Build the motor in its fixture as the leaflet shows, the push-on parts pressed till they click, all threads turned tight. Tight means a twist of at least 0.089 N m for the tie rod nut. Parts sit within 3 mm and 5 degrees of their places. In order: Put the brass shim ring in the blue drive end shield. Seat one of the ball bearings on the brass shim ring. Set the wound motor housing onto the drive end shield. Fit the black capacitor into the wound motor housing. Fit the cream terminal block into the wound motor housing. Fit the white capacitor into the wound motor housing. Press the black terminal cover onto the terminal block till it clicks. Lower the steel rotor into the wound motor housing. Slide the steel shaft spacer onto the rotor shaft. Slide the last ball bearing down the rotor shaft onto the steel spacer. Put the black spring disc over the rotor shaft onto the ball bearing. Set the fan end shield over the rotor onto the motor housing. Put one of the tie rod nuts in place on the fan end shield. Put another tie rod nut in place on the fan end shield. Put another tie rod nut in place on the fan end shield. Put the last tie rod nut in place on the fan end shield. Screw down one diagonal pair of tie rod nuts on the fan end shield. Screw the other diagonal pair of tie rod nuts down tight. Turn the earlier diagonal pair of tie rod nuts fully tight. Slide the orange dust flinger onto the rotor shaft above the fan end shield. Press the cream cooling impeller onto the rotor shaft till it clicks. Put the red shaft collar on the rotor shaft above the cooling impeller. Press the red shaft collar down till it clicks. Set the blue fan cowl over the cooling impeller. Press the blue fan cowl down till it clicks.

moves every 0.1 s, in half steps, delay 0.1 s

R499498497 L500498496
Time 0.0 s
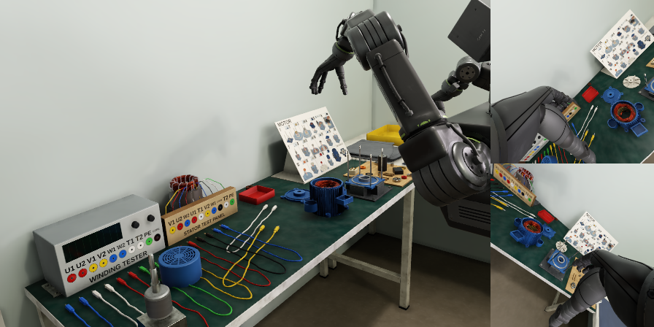C517 R650580583500600500433500574081t513490603i518589604m503590605r489590602l476588586e726568535 L562544560500600500567500426081t513510603i518411604m503410605r489410602l476412586e567507466

Rm500499500
Ri498500500m500484499r500491501l500498501
Ri496500500m500463488r500464495l502480506
Ri496500500m501452468r502446473l505455497
Ri497500500m502464463r502456456l506448473
Rm502483472l504466460
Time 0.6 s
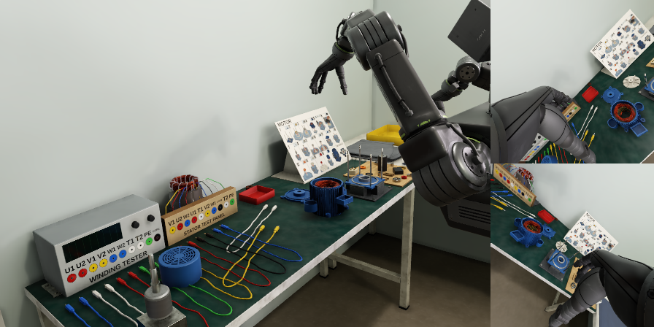C517 R650580583500600500433500574065t513490603i514589604m504545585r490543588l479555589e726568536 L562544559500600500567500426081t513510603i518411604m503410605r489410602l476412586e567507466

Rm501496488
Rm500499494l500500487
Rm500500496r500500498l501500498
R500496496r500500498l500500498 L499496497
R500488496e500490500 L499488497e501492503
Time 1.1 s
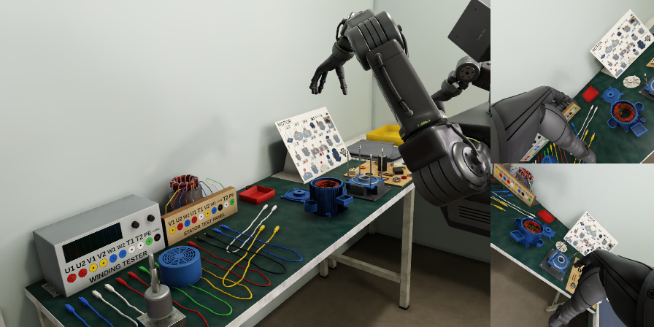C517 R650580583500600500433500574061t513489603i513589604m505537563r491533559l482532552e726568536 L562544559500600500567500426081t513510603i518411604m503410605r489410602l476412586e567507466

R500476496r500500498e500478500 L500478496e501480503
R501462498e500462500 L500464496e501464503
R501450498e500452500 L500452496e501456503
R499440497r500500499e499446502 L500440496e503450504
R500434496e497444505 L500434496e502450505
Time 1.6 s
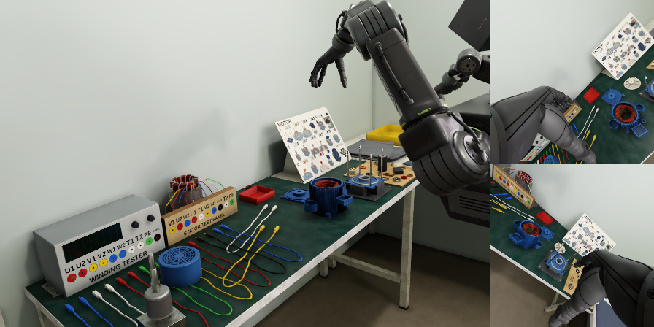C517 R650575583500600500433500574061t513489603i513589604m505537563r491533557l482532550e726563536 L562538560500600500567500426081t513510603i518411604m503410605r489410602l476412586e567502466

R500436496e498446504 L500438496e502450505
R500442496e499446502 L499442497e502450505
R499446497e499446502 L499444497e503448504
R499444497e500446500 L499444497e501448503
R501444498e500446500 L500444496e501448503
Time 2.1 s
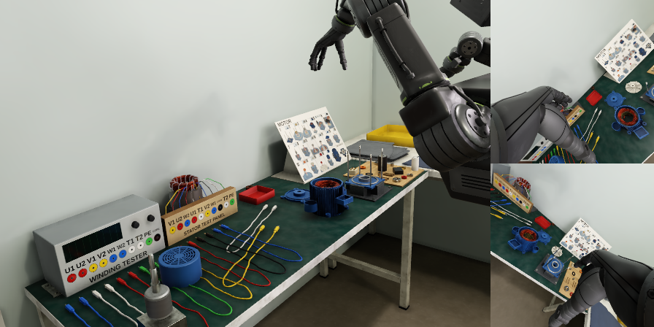C517 R650561583500600500433500574061t513489603i513589604m505537563r491533556l482532550e726551536 L562524560500600500567500426081t513510603i518411604m503410605r489410602l476412586e567491467

R502446496e500446500 L500446496e501448503
R500446496e500446500 L500446496e501448503
R500444496e500446500 L500444496e501448503
R499442497e499444502 L500444496e501448503
R499442497e499444502 L500444496e501448503
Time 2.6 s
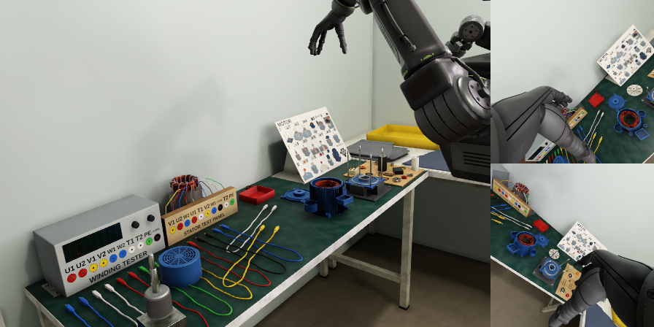C517 R650549583500600500433500574061t513489603i513589604m505537563r491533556l482532550e726540536 L562513560500600500567500426081t513510603i518411604m503410605r489410602l476412586e567479467

R499444497e500446500 L500444496e501448503
R500446496e500446500 L500446496e501448503
R500446496e500446500 L500446496e502450505
R500446496e500448500 L500446496e502450505
R500444496e500448500 L500446496e502450505
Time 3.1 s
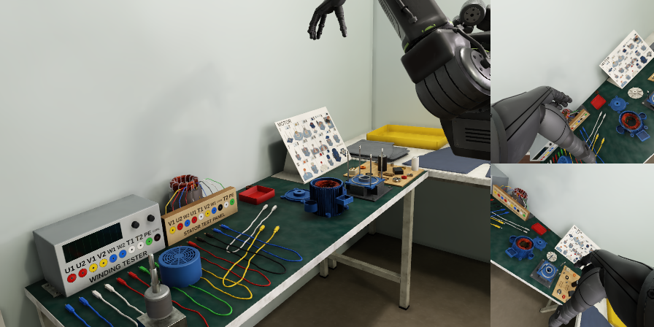C517 R650538583500600500433500574061t513489603i513589604m505537563r491533556l482532550e726528536 L562501560500600500567500426081t513510603i518411604m503410605r489410602l476412586e567468466

R499446497e500448500 L500446496e502450505
R499448497e500448500 L500448496e500450504
R499454497e502450496 L500454496e501450503
R500464496e503456495 L500466496e499456502
R500478496e502472496 L500480496e501472503
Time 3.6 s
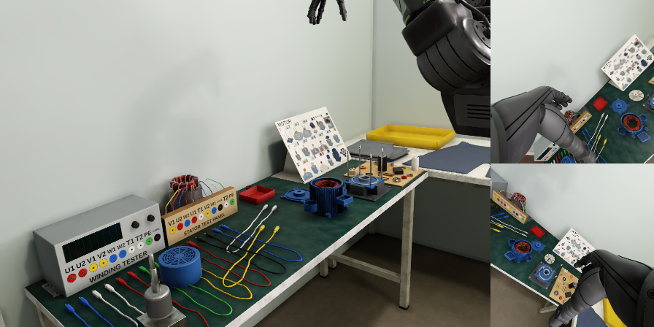C517 R650527583500600500433500574061t513489603i513589604m505537563r491533556l482532550e726517536 L562491560500600500567500426081t513510603i518411604m503410605r489410602l476412586e567456466

L500490496
hold
hold
hold
hold
hold
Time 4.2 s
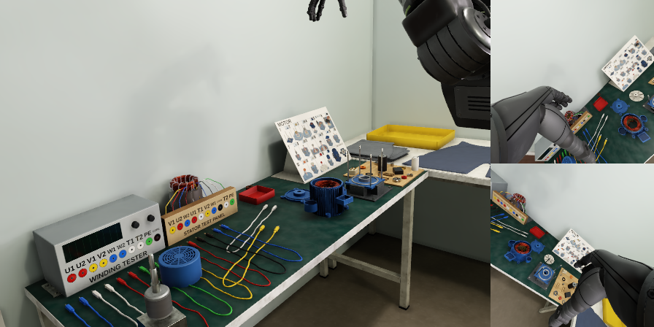C517 R650526583500600499433500574061t513489603i513589604m505537563r491533556l482532550e726514535 L562489560500600500567500426081t513510603i518411604m503410605r489410602l476412586e567453466

B504495498
B511488496
B519480493
R502504510 B526472491
B531465488
